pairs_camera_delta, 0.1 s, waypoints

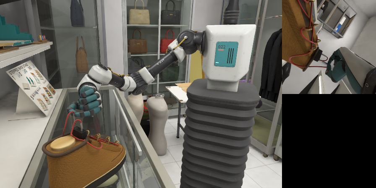R -190 58 529, -43 33 -84, 90 8 -43, 0, tips 17 39 107, 19 53 109, 7 45 63, -10 43 56, -22 42 51. Base. Camera 446, 0 -95 -31

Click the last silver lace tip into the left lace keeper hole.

position x=+3 y=+6 z=-4 rotation rx=-0.1 ry=-2.2 rz=-0.7 thumb thumb_x=+3 thumb_y=+19 thumb_z=-13 index index_x=+4 index_y=-19 index_z=-15 ring ring_x=-1 ring_y=+1 ring_z=-2 little little_x=+0 little_y=+0 little_z=+0 | base forward=+0 left=+0 turn_left=+0.0
